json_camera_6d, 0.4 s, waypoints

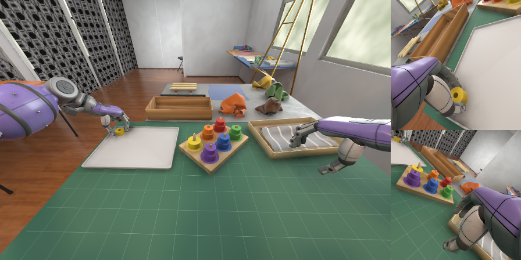R 274 61 315, -7 68 73, -36 -69 62, 60, tips 15 9 125, 21 84 125, 4 84 125, -13 85 122. L -324 2 559, 0 80 60, -72 42 -55, 29, tips 15 -23 124, 23 -67 125, 6 -67 125, -10 -42 56. Base. Head 0 37. Camera 361, 0 -80 -60
{"right": {"position": [0.274, 0.061, 0.315], "rotation": [-0.930, 0.220, -0.294, -0.361, -0.695, 0.622], "gripper": 0.060, "thumb": [0.015, 0.009, 0.125], "index": [0.021, 0.084, 0.125], "middle": [0.004, 0.084, 0.125], "ring": [-0.013, 0.085, 0.122]}, "left": {"position": [-0.324, 0.002, 0.559], "rotation": [0.690, 0.437, -0.577, -0.724, 0.416, -0.550], "gripper": 0.029, "thumb": [0.015, -0.023, 0.124], "index": [0.023, -0.067, 0.125], "middle": [0.006, -0.067, 0.125], "ring": [-0.010, -0.042, 0.056]}, "base": [0.000, 0.000, 0.000], "head": [0.000, 0.649]}

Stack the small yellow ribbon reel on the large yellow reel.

{"right": {"position": [0.274, 0.061, 0.315], "rotation": [-0.930, 0.220, -0.294, -0.361, -0.695, 0.622], "gripper": 0.060, "thumb": [0.015, 0.010, 0.125], "index": [0.021, 0.084, 0.125], "middle": [0.004, 0.084, 0.125], "ring": [-0.013, 0.085, 0.122]}, "left": {"position": [-0.324, -0.004, 0.554], "rotation": [0.693, 0.435, -0.575, -0.721, 0.418, -0.553], "gripper": 0.014, "thumb": [0.016, -0.036, 0.121], "index": [0.023, -0.062, 0.124], "middle": [0.006, -0.060, 0.123], "ring": [-0.010, -0.042, 0.056]}, "base": [0.000, 0.000, 0.000], "head": [0.002, 0.649]}
